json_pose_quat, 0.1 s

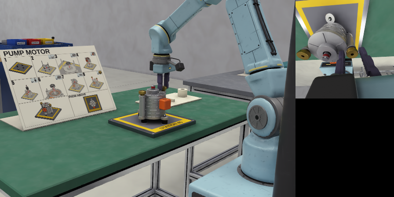R 518 -52 137, 0 0 -100, 16 -99 0, 33. Camera -304 899 382, 66 -71 -23, -73 -69 2
{"arm": {"position": [0.518, -0.052, 0.137], "rotation": [0.001, 0.997, 0.079, -0.002], "gripper": 0.033}}

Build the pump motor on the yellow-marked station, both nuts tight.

{"arm": {"position": [0.512, -0.055, 0.137], "rotation": [0.002, 0.954, 0.299, -0.002]}}
